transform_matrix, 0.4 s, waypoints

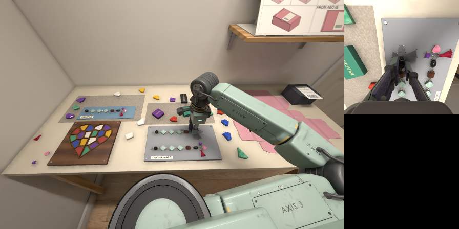R 530 -180 819, 0 0 -100, -98 18 0, 13. Base. Head -11 49. Camera 233 -15 1290, 65 -13 -75, -20 -98 0
matrix: -0.178 -0.984 0.002 0.530 -0.984 0.178 0.002 -0.180 -0.002 -0.001 -1.000 0.819; gripper: 0.013
base: 0.000 0.000 0.000
head: -0.198 0.847

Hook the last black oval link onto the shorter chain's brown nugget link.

matrix: -0.135 -0.991 0.000 0.530 -0.991 0.135 -0.007 -0.180 0.007 -0.001 -1.000 0.815; gripper: 0.010
head: -0.181 0.843
